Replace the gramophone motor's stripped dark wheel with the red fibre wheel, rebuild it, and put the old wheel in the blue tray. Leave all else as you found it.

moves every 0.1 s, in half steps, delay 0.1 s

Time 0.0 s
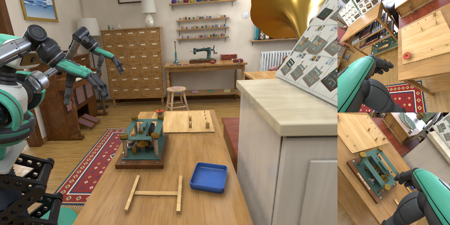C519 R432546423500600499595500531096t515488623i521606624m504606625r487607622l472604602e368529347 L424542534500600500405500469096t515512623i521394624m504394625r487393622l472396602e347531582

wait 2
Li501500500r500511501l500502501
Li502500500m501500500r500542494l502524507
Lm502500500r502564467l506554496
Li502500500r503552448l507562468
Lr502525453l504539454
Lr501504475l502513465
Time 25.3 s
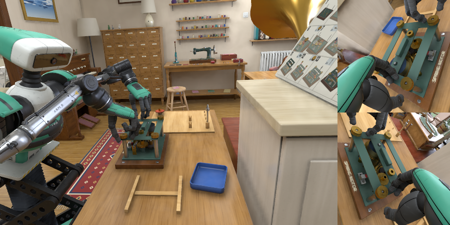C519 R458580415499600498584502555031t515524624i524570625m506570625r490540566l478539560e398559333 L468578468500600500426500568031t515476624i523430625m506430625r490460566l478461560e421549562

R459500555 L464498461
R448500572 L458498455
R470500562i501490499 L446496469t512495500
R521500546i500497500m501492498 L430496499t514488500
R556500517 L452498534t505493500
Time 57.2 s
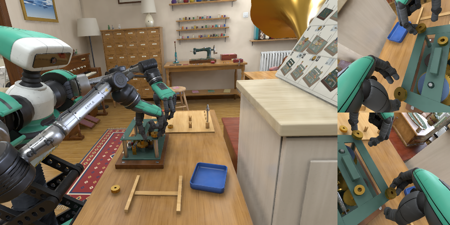C519 R480580422499600498590502544036t514524625i524573625m506577626r490540566l479539560e415560346 L491578462500600500434500575040t506485624i524431625m506431625r490460566l479461560e432548549

R549498528500504500500i500498500m500495499 L437496527499504498500t510488499
R559500493501504502500i500501500m500499500 L483500550t502497499
R538500467500504500500 L533502550501504502500t499501500
R527500447e482496478 L558500548501504502500e497500503
R525500441499504498500 L564500549
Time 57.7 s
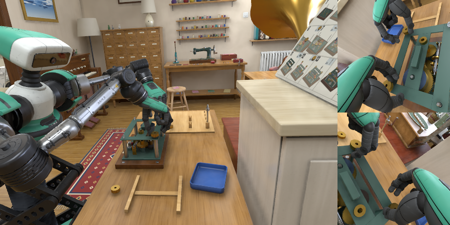C519 R487579423498600499591503542034t521520625i524570625m506570625r490540566l479539560e418559349 L486577467500600500438500579035t516475624i524430625m507422627r490460566l479461560e427550555

R495500445499504498500t494507498 L557502509500502500500m500509498
R453498460500504500500t498504499 L541502459500504500500i499508499m500502500
R444496497500504500500t500501500 L502498442500504500500i500502500
R458498539500504500500 L466496454502504499500m500499500
R467500572501504502500 L453498467m500499500
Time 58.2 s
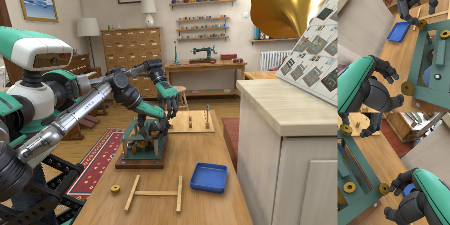C519 R483579414499600499593501538033t514524624i523574626m506570625r490540566l479539560e413559344 L494578464499600500440500580032t511478624i524431625m506431625r490460566l479461560e432549549

R468502578i501490499 L448498469497504499500t507495500
R505502555501502502500i500492500 L442498496497504499500t508489500e483498525
R552500523i500498500m500495499e536492539 L445498532500504500500e464498550
R558502490500504500500i500501500m500499500 L487500551500504500500t500498500
R534500464 L534500548t499501500
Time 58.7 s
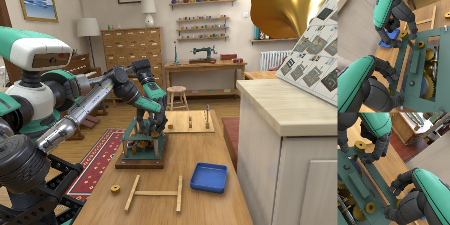C519 R486580426498600499594502535030t515524624i524569625m506569625r490540566l479539560e420559351 L482577465500600500443501582029t517475624i524430625m506430625r490460566l479461560e427549555

R523500446500504500500m500501500 L560498543501504502500
R521498441499504498500 L564502542m499508499
R489500447499504498500t495507499 L558504502501502502500m499509498
R450498464500504500500t499504499 L538502456500504500500i499508499m500502500
R444496501500504500500t500501500 L498496442
